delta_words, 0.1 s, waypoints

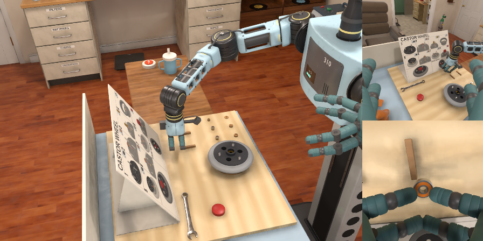R -57 902 996, 0 100 0, 10 0 -99, 11, tips 19 -13 109, 19 14 109, -19 6 108, -19 -6 108. L 267 497 605, -88 27 38, 37 -11 92, 112, tips 19 66 131, 19 -66 131, -19 -66 131, -19 66 131. Base. Camera 942, -3 62 79, 100 4 0

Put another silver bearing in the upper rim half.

R right 96 up 26 near 18 tipaway 0 close 11t500505497i500493496m500496498r500504497 L tipaway 0 B500500501
